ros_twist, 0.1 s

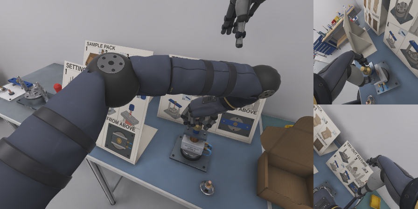R 586 -173 411, 0 0 -100, 100 0 0, 96, tips 15 -12 123, 21 106 124, 4 106 125, -13 107 122, -28 104 102. L 487 -110 161, 0 0 -100, -33 -94 0, 35, tips 15 -22 124, 24 -72 125, 6 -72 126, -10 -40 63, -21 -39 57. Base. Camera 135 5 532, 77 5 -64, 6 -100 0

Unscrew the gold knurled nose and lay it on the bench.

right_twist: {linear: {x: 0.000, y: 0.000, z: 0.000}, angular: {x: 0.00, y: 0.00, z: 0.00}}
right_gripper: {position: 0.096}
right_thumb: {thumb_x: 0.000, thumb_y: 0.000, thumb_z: 0.000}
right_index: {index_x: 0.000, index_y: 0.000, index_z: 0.000}
right_middle: {middle_x: 0.000, middle_y: 0.000, middle_z: 0.000}
right_ring: {ring_x: 0.000, ring_y: 0.000, ring_z: 0.000}
right_little: {little_x: 0.000, little_y: 0.000, little_z: 0.000}
left_twist: {linear: {x: 0.004, y: -0.004, z: 0.000}, angular: {x: 0.01, y: -0.01, z: -1.77}}
left_gripper: {position: 0.035}
left_thumb: {thumb_x: 0.000, thumb_y: 0.000, thumb_z: 0.000}
left_index: {index_x: 0.000, index_y: 0.000, index_z: 0.000}
left_middle: {middle_x: 0.000, middle_y: 0.000, middle_z: 0.000}
left_ring: {ring_x: 0.000, ring_y: 0.000, ring_z: 0.000}
left_little: {little_x: 0.000, little_y: 0.000, little_z: 0.000}
cmd_vel: {linear: {x: 0.000, y: 0.000}, angular: {z: 0.00}}
